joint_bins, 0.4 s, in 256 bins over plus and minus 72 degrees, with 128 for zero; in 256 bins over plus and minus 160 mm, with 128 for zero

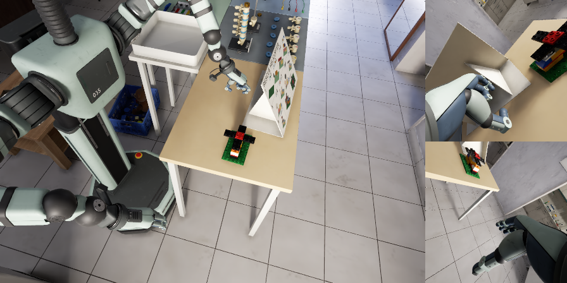R joints 128 76 44 119 41 1 -85, 453 -291 152, 0 0 -100, 82 57 0, 81, tips 13 -10 103, 18 89 104, 3 90 105, -11 90 102. L joints 142 28 -8 119 7 19 -16, 485 350 141, 0 1 -100, -97 -23 0, 29, tips 13 -11 91, 13 -68 91, 6 -36 62, -9 -34 55. Torso joints 742. Base. Camera 710 -426 908, -22 53 -82, 91 42 3

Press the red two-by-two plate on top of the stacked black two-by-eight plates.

128 128 128 128 128 128 128 255 128 128 128 128 128 128 128 128 128 128 128 128 141 147 101 117 95 95 64 90 128 128 128 128 128 128 128 128 128 128 128 128 128 128 128 128
